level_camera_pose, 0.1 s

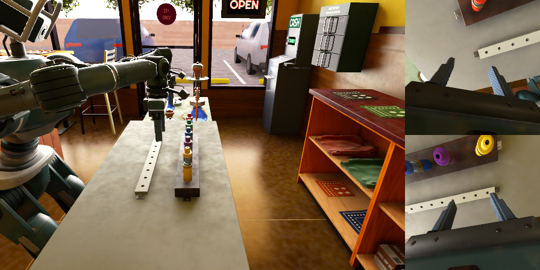R -132 319 754, 1 100 0, 3 0 -100, 68. L -163 322 1101, 0 100 0, -50 0 -87, 70. Base. Camera 506, 1 40 92, 100 -2 0
R467580439501600500503500400068 L459580525500600500450500413070 B500500500

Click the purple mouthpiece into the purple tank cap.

R462580436500600500503500400070
